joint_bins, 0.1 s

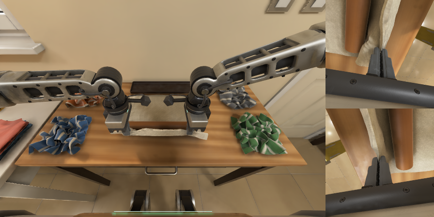R joints 107 30 -122 119 -81 64 -9, 332 -100 870, -10 0 -100, 100 1 -10, 2. L joints 81 44 -93 122 -95 87 -10, 329 134 870, -9 0 -100, -100 -2 9, 3. Torso joints 383. Base. Head 0 50. Camera 117 0 1252, 65 0 -76, 0 -100 0

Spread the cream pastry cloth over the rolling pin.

127 127 131 119 137 133 118 0 129 126 130 119 135 131 121 13 128 128 128 128 128 128
